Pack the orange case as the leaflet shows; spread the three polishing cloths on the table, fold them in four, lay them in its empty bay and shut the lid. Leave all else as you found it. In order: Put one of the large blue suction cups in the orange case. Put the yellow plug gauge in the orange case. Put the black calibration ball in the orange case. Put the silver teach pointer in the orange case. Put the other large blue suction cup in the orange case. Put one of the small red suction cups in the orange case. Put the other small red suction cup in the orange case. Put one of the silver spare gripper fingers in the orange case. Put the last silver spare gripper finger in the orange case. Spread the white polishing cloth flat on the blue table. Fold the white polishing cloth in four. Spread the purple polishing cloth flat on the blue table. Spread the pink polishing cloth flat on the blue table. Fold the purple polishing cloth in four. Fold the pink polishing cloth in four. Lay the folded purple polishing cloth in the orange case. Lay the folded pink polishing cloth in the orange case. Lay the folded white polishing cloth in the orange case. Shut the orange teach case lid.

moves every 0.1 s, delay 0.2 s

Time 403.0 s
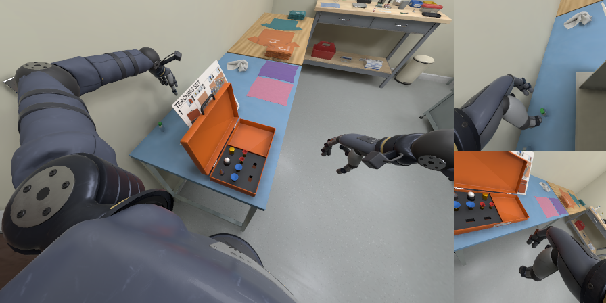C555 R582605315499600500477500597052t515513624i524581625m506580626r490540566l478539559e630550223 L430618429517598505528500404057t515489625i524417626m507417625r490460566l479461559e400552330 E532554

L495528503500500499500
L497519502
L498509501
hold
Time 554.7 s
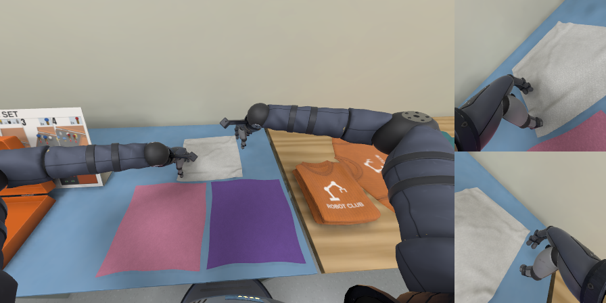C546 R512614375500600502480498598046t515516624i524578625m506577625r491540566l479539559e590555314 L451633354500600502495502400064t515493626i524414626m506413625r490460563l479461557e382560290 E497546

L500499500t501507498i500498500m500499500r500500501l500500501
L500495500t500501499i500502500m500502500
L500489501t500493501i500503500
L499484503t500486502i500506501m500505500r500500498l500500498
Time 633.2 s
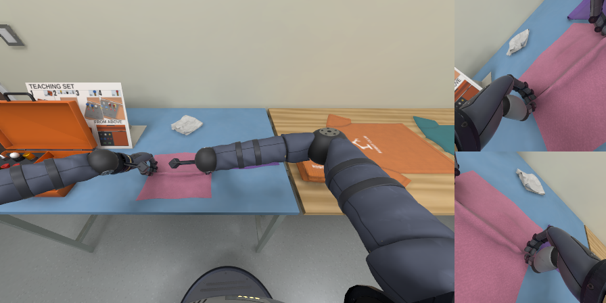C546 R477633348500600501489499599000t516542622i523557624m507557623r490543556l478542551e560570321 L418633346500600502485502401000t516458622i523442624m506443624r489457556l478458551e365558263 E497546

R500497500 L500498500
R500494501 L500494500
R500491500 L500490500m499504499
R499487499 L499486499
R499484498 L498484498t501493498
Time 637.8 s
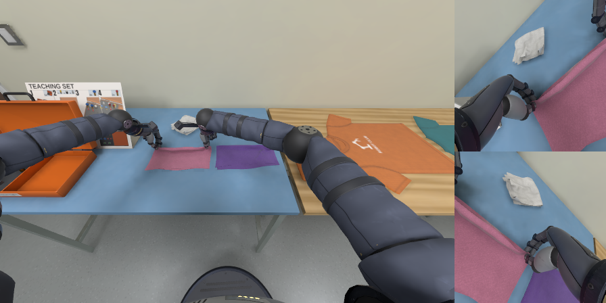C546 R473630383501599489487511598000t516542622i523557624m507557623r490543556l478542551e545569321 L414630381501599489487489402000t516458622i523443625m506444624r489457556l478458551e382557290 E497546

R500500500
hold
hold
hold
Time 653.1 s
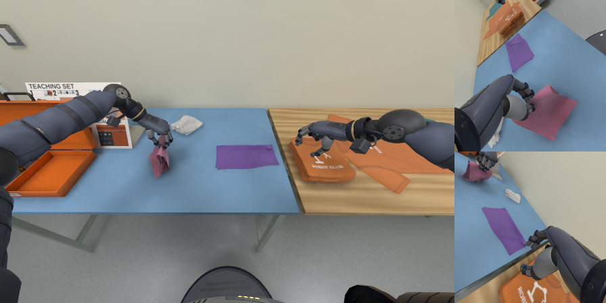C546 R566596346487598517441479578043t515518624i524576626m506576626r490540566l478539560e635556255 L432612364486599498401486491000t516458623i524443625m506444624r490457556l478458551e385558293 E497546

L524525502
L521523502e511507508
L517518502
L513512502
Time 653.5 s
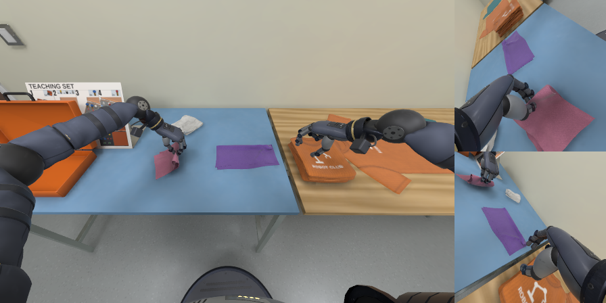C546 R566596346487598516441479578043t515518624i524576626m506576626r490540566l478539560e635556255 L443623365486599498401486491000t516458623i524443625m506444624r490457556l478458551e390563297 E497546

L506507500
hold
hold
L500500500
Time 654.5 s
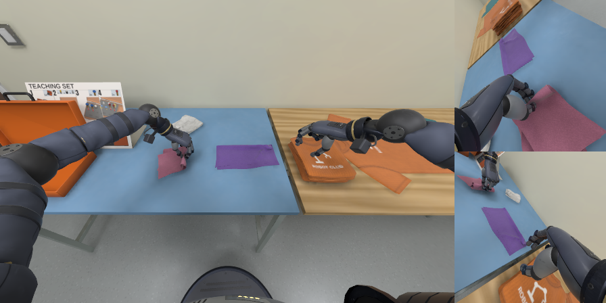C546 R566596346487598516441479578043t515518624i524576626m506576626r490540566l478539560e635556255 L448629366486599498401486491000t516458623i524443625m506444624r490457556l478458551e393565300 E497546

L507502500t499504501i500498501m500497501r500501503l501502505
L508501501t499517502i500488501m500487502r500502508
L508500501500500498500t499512502i500494501m500494502r500501505
L510499501501500497500t500515501i500489500m500489500l500500502
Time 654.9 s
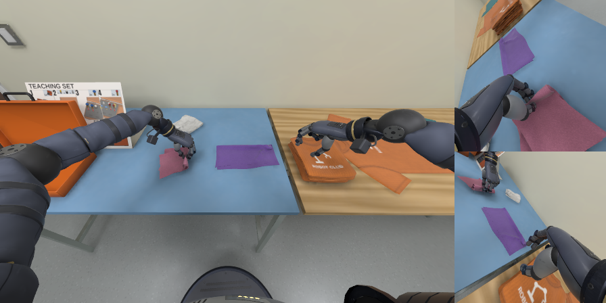C546 R566596346487598516441479578043t515518624i524576626m506576626r490540566l478539560e635556255 L451630366486599498401486490001t516459622i523442625m506443624r490458557l478459552e394566300 E497546

L511497501501500496500i500494500m500494500r500500502l500500502
L513494501501500495500
L513491501500500495500t500502500i500499500m500499500r500500502l500500502
L510486501500500494500t500501500i500499500m500499500r500500502
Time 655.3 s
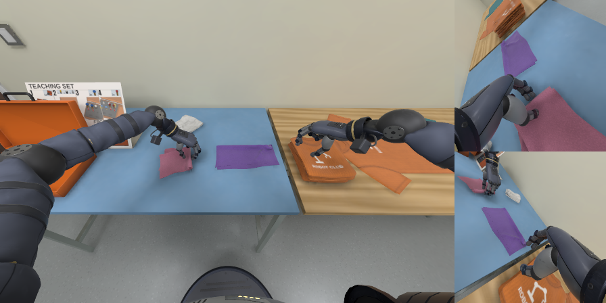C546 R566596346487598516441479578043t515518624i524576626m506576626r490540566l478539560e635556255 L455630366490599499401490490030t515475624i524431625m506430625r490459563l478460557e396567301 E497546

L506481501501499494500t500503500i500497500m500497500
L495482499501495496500r500501501l501501501
L487484497500491498500e483488489
L482486497500488499500e481489487
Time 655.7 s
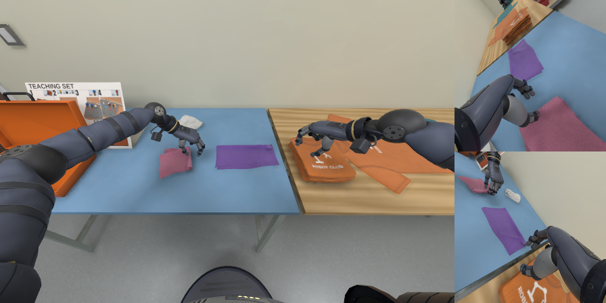C546 R566596346487598516441479578043t515518624i524576626m506576626r490540566l478539560e635556255 L459624367498600500401498489035t515478624i524428626m506428625r490459565l478460559e395567301 E497546

L482487497500488500500e481489485
L484489497500489500500e484492487
L487490497500491500500
L490492498500493500500
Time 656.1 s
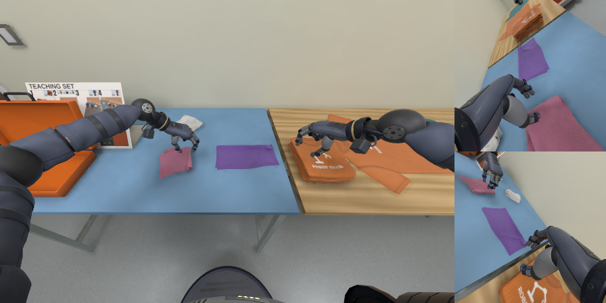C546 R566596346487598517441479578043t515518624i524576626m506576626r490540566l478539560e635556255 L453618366500600500403500474039t515480624i524426626m506426626r490460566l479461559e388563296 E497546

L493495499500495500500
L496498499
hold
hold
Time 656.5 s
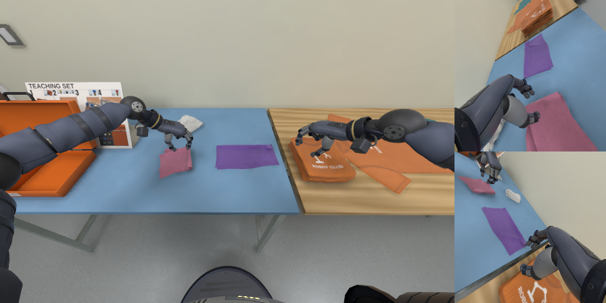C546 R566595346487598516441479578043t515518624i524576626m506576626r490540566l478539560e635556256 L449614365500600500407500464039t515480624i524426626m506426626r490460566l479461559e384560292 E497546

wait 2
L497501501500498500500
L493503502501495499500
L488505504502492498500
L485507506502490497500
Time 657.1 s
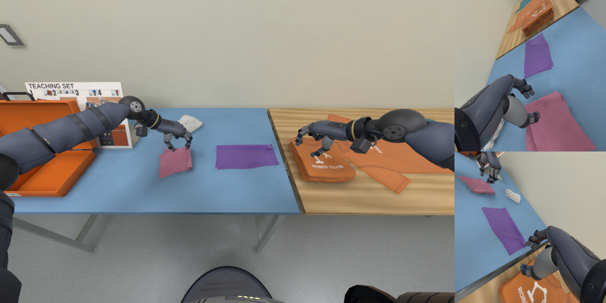C546 R566595346487598516441479578043t515518624i524576626m506576626r490540566l478539560e635556255 L448614365500600500407500462039t515480624i524426626m506426626r490460566l479461559e383560292 E497546

L481508507503487496500
L478509508504484495500
L476510509504484495500
L476511509504484495500
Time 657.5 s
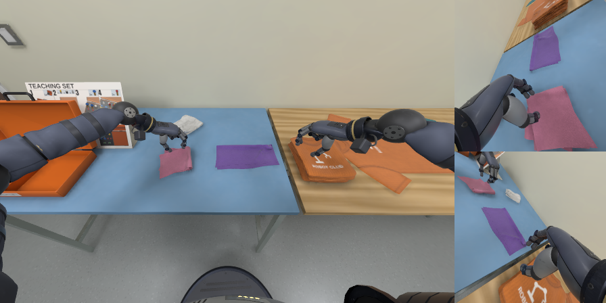C546 R566595346487598516441479578043t515518624i524576626m506576626r490540566l478539560e635556255 L442617367504600504414505449039t515480624i524426626m506426626r490460566l479461559e380562287 E497546

L476510509504484495500e490502486
L477510508504484495500e491501487
L480509508504485496500e493500490
L483508506503488497500
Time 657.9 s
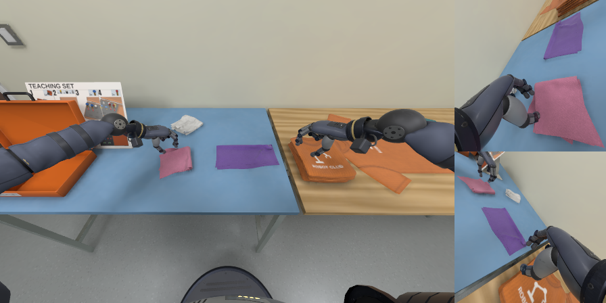C546 R566596346487598516441479578043t515518624i524576626m506576626r490540566l478539560e635556255 L432622372510599511429514431039t515480624i524426626m506426626r490460566l479461559e375564281 E497546

L487506505502491498500
L490506503502493498500
L495510502
L499515500
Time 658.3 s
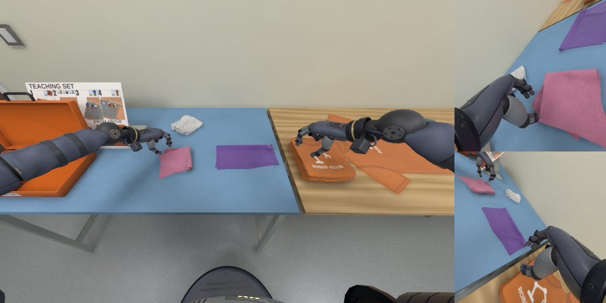C546 R566596346487598516441479578043t515518624i524576626m506576626r490540566l478539560e635556255 L425625375512598517444521420039t515480624i524426626m506426626r490460566l479461559e373565278 E497546

L501514500
L500510500
L500506500
L500504500
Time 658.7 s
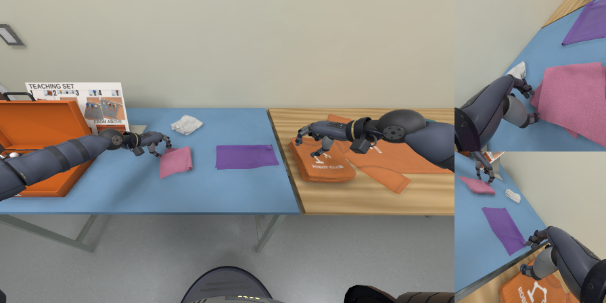C546 R566596346487598516441479578043t515518624i524576626m506576626r490540566l478539560e635556255 L424630375513597518447522418039t515480624i524426626m506426626r490460566l479461559e373567277 E497546

L500503502
L500503504
L501503506t500501500
L502503508
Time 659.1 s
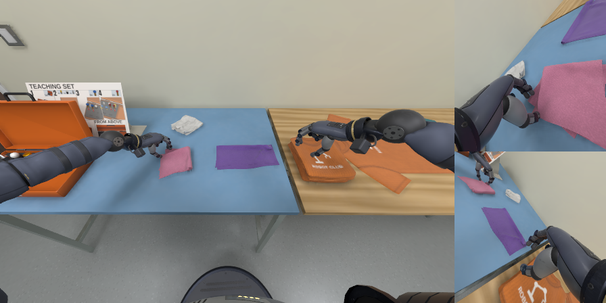C546 R566596346487598517441479578043t515518624i524576626m506576626r490540566l478539560e635557256 L424631376512597519447523418039t515480624i524426626m506426626r490460566l479461559e373568278 E497546

L503503510
L502503510
L502503510
L502503510
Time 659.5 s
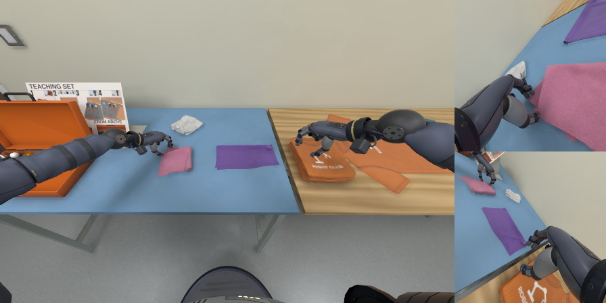C546 R566596346487598517441479578043t515518624i524576626m506576626r490540566l478539560e635557256 L424631379512597519447522418039t515480624i524426626m506426626r490460566l479461559e375569281 E497546

L502503510
L502503509t499501501
L501503507
L501503504
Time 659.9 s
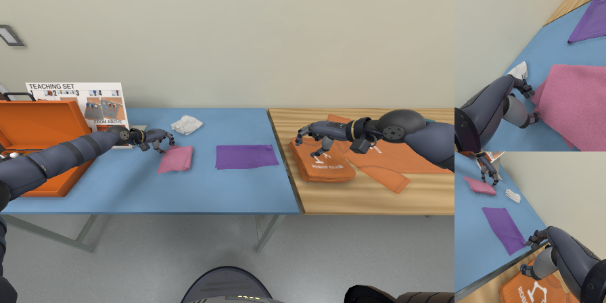C546 R566596346487598517441479578043t515518624i524576626m506576626r490540566l478539560e635557256 L425631383512598518447522418039t515480624i524426626m506426626r490460566l479461559e378570284 E497546

L500503502t499501500
hold
L500499500
L500492500
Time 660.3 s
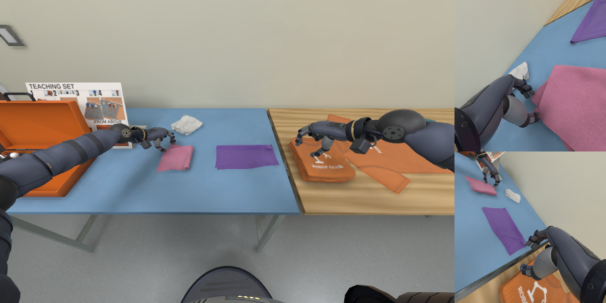C546 R566596346487598517441479578043t515518624i524576626m506576626r490540566l478539560e635557256 L425631385512597518447522418039t515480625i524426626m506426626r490460566l479461559e379570286 E497546

L500482500t500501500e497488499
L500474500t501500500
L500471499
L500473499t500499500
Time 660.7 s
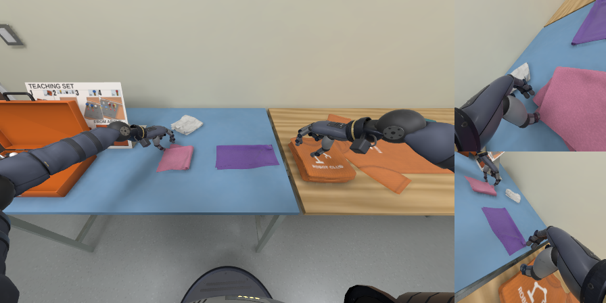C546 R566596346487598516441479578043t515518624i524576626m506576626r490540566l478539560e635556255 L426628385512598518447522418040t514481625i524426626m506426626r490460566l479461559e378568285 E497546

L500482500
hold
hold
hold
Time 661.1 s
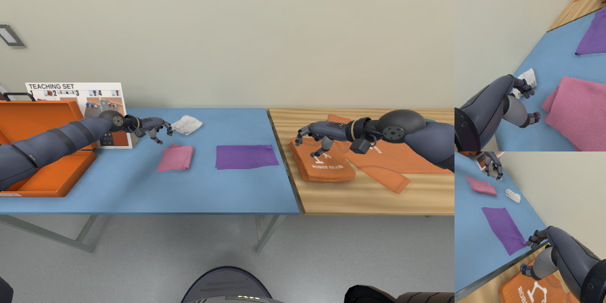C546 R566596346487598517441479578043t515518624i524576626m506576626r490540566l478539560e635557256 L425617385512597519447522418040t515481625i524426626m506426626r490460566l479461559e377564284 E497546

L500502500499498500500
L500504500498496501500t500501500i500499500m500499500
L500507499496494502500
L500510498495491503500i500499500m500499500
L500513498493489503500i500499500e506489509
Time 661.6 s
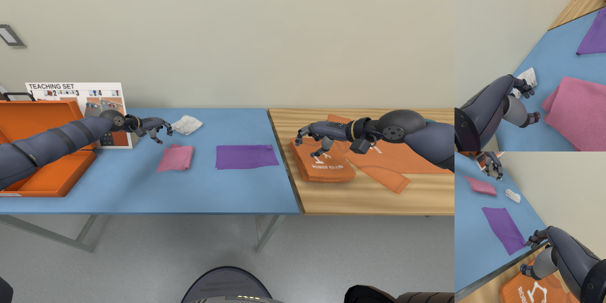C546 R566596346487598516441479578043t515518624i524576626m506576626r490540566l478539560e635556255 L425618385511598517449521417040t515481625i524426626m506426626r490460566l479461559e377563284 E497546

L500515498492488504500t500501500i500499500m500499500e508490510
L500513499493488504500
L500511499494489503500i500499500
L500509499495492502500
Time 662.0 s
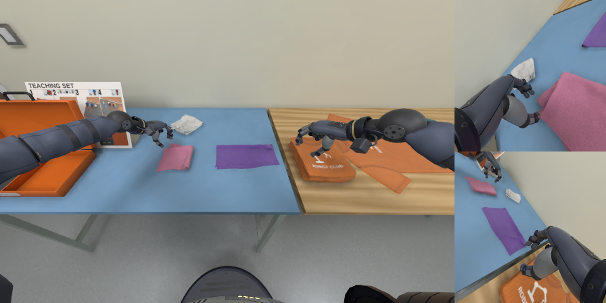C546 R566595346487598516441479578043t515518624i524576626m506576626r490540566l478539560e635556256 L425623384505599509461510408042t515481625i524425626m506425626r490460566l479461559e379559287 E497546

L499508499497495502500
L500511499498497501500
L500515499
L500513500
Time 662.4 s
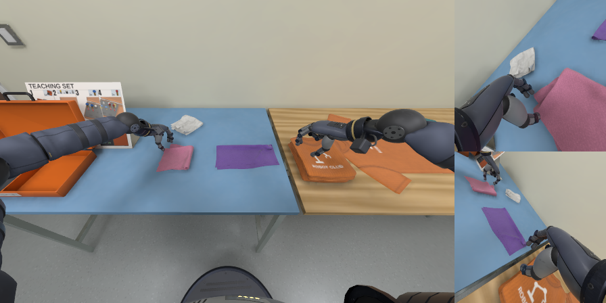C546 R566595346487598516441479578043t515518624i524576626m506576626r490540566l478539560e635556255 L425627383501600502473503404043t515482625i524424626m506424626r490460566l479461559e382559290 E497546

L500508500
L500505500
L500505499
hold
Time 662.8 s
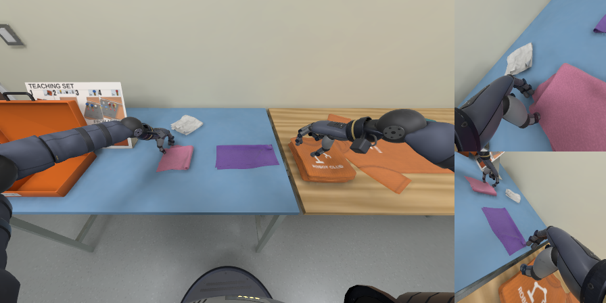C546 R566595346487598516441479578043t515518624i524576626m506576626r490540566l478539560e635556255 L425632383501600501474501403043t515482625i524424626m506424626r490460566l479461559e383561291 E497546

Lt501499500i500501500m500501500
L500505501t501494499i500504499m500504499r500500499
L500504502t501488498i500506499m500506498r500500497l500500498
L500504503t502484497i499507499m500507498
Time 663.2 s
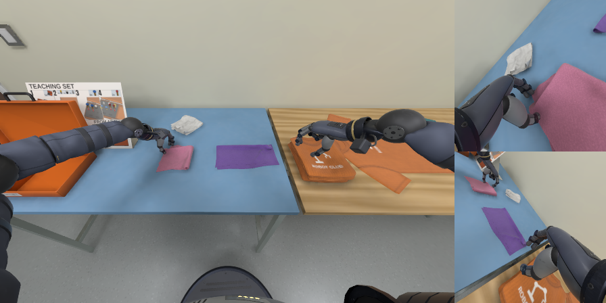C546 R566595346487598517441479578043t515518624i524576626m506576626r490540566l478539560e635556256 L425632383501600501474501403042t514482624i524424626m506425626r490460566l479461559e383561291 E497546

L501504504i499506500m500505499r500500497l501500497
L501503504t501491498i499505499m500505499r500500497
L501503503t500494499i500504499m500504499r500500497l501499498
L501502503i500503500m500504500r500500497l500500498
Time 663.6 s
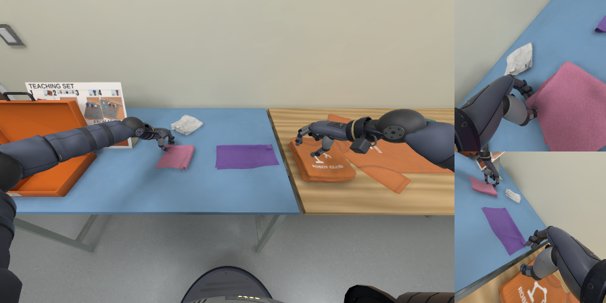C546 R566595346487598517441479578043t515518624i524576626m506576626r490540566l478539560e635556256 L425633384501600501474501403020t516467622i523433624m506432624r490460563l479461557e384561292 E497546

L500502503t500497500i500503500m500503500r500500497l500500498
L500502503t500497500i500503500m500503500l500500498
L501502503t500497500i500503500m500503500r500499498l500499498
Lt500497500m500503500l500499498
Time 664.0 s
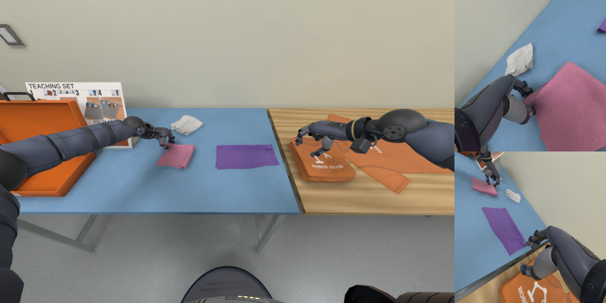C546 R566595346487598517441479578043t515518624i524576626m506576626r490540566l478539560e635556256 L426633386501600501474502403010t516462621i523437624m506437623r491460559l479461554e385562293 E497546

Lt500500501r499499498
Lt500503502i501499501m500500501r499499499l500499499
Lt499504502r499498499
Lt499505502r500499501l500500501
Li500499501r500500502l500500502
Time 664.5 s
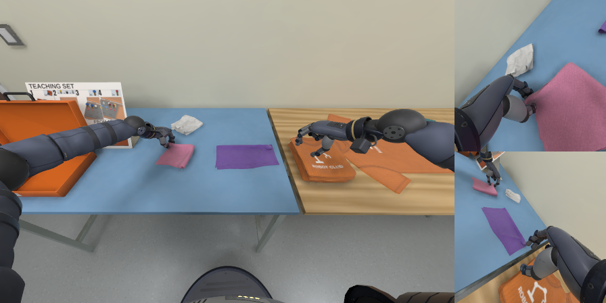C546 R566595346487598517441479578043t515518624i524576626m506576626r490540566l478539560e635556256 L426633387501600502474502403006t516461622i523440624m506439624r490459557l478459552e385562294 E497546

Lr500501503l501501503
Lt500504502m500500501r500501503l501501503
Lt500504501
L500504501500501501500t500506501i500497500m500498500r500500502l500500502
L500505502t499508501i500496500m500497500r500500503l500501502
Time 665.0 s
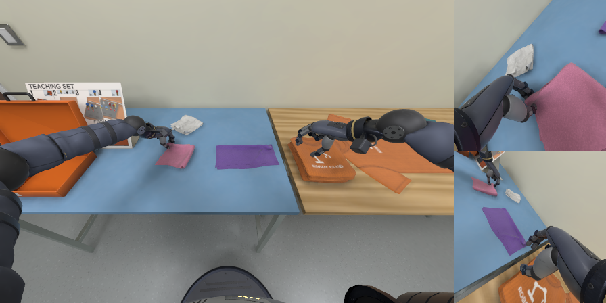C546 R566595346487598517441479578043t515518624i524576626m506576626r490540566l478539560e635556256 L426633387501600502474502403008t516462623i523440625m506439624r490459560l479460555e385562294 E497546

L500505503t499513501i501491500m500491500r500499504l500501504
L500505504t499509502i501495501m500495501
L500505504t500515502i500490501m500492501r500500502
L500505503i500494501m500497500
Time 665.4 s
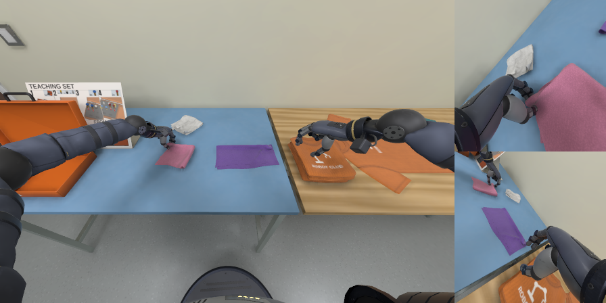C546 R566595346487598517441479578043t515518624i524576626m506576626r490540566l478539560e635557256 L426633388500600502473502404016t515467623i523436625m506435625r490459563l479461558e386562295 E497546

L500506503t500516501i500490500m500494500r500501501
L500506503i500498500m500498500
L500506503t500516500i500497500m500495500
L500506503
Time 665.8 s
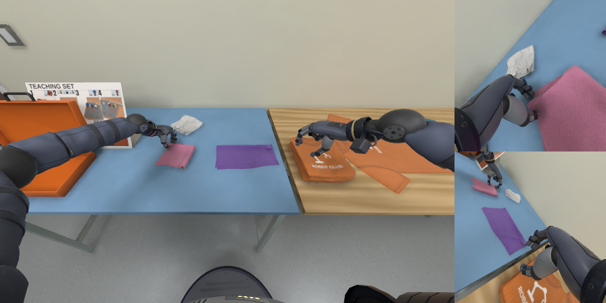C546 R566595346487598517441479578043t515518624i524576626m506576626r490540566l478539560e635556256 L427633390500600502473502404035t515477624i524426626m506428625r490459565l479461560e388562296 E497546

L500506502t500511499
hold
Lt500504500
Lt500502501
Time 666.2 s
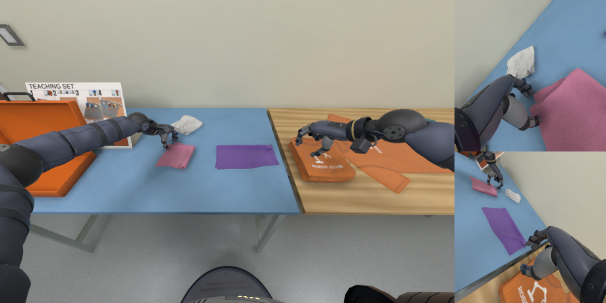C546 R566595346487598517441479578043t515518624i524576626m506576626r490540566l478539560e635556256 L427633391500600501473501404050t515489624i524423626m506423625r490460566l479461560e389563297 E497546

L499500499t500500501e498497498
L498493499t501499501e497493498
L496481497t501498501e493488495
L495470494t501499500i500502500m500501500
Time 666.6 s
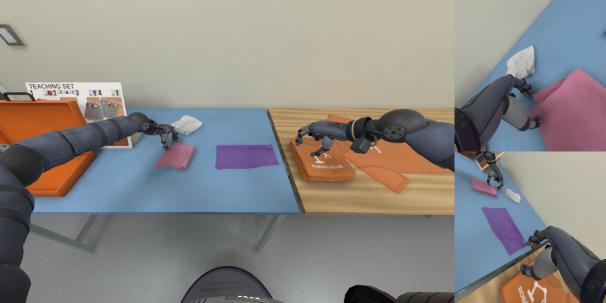C546 R566595346487598517441479578043t515518624i524576626m506576626r490540566l478539560e635556256 L427632391500600501473501404052t514490624i524423626m506423625r490460566l479461560e389562297 E497546

L490464489t500493499i500505499m500504499r500500499l500500499
L486466485t500496500i500499500m500499500r500501500l501500500
L485475485t500496500i500499500m500500499r500501500
L488485487i500497500m500497500r500500501l500500501
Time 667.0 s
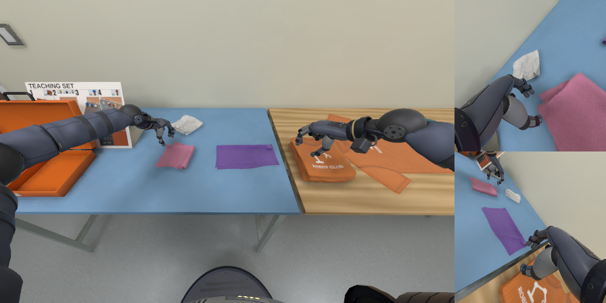C546 R566595346487598516441479578043t515518624i524576626m506576626r490540566l478539560e635556256 L425622388500600502473502404048t515488624i524425626m506424625r490460566l478461559e385557293 E497546

L493493493
L498497498
hold
L500500500
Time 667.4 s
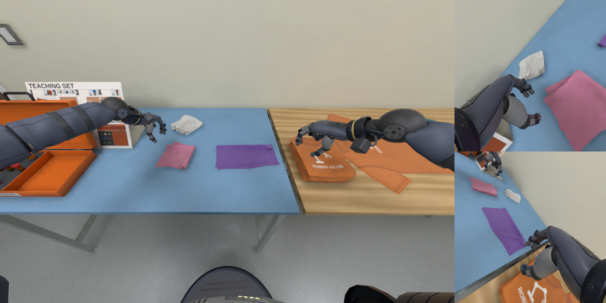C546 R566595346487598516441479578043t515518624i524576626m506576626r490540566l478539560e635556256 L420614383500600502473502404046t515484624i524423625m506423625r490460566l479461560e380554287 E497546

hold
hold
hold
R499501503500498499500 L505500499500502500500
R498503507500496499500 L511500497500505500500
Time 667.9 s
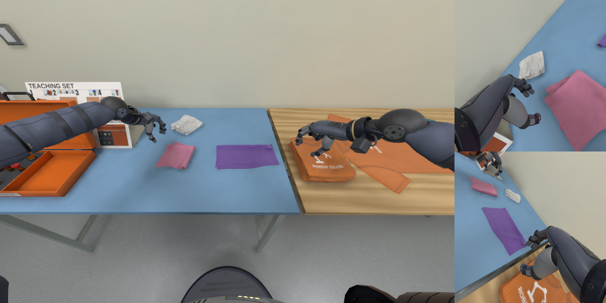C546 R566595346487598516441479578043t515518624i524576626m506576626r490540566l478539560e635556255 L420614383500600502473502404046t515484624i524423625m506423625r490460566l478461560e379554287 E497546

R495505512499494499500 L520501495500509500500
R494506515499492498500t500499500 L526501493500511500500e505498506
R493506519499490497500 L533501492500514500500
R492508522498488497500m500501500 L538500490500517500500
